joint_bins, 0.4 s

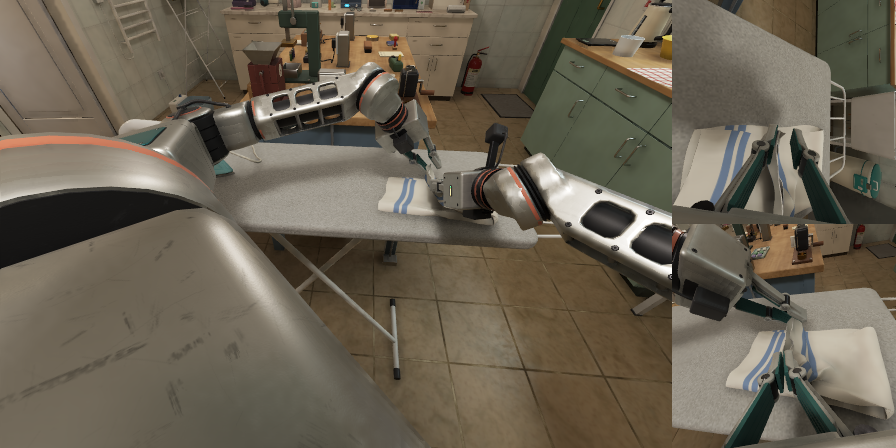R joints 92 -9 -94 71 -137 42 31, 622 312 956, 44 70 -56, 85 -53 0, 2. L joints 66 63 -55 100 -130 69 54, 706 392 937, 63 -23 -74, 43 -69 58, 22. Torso joints 240. Camera 123 63 1329, 46 55 -69, 77 -64 0

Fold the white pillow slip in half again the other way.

128 128 128 128 128 128 128 5 144 132 120 137 116 157 121 38 128
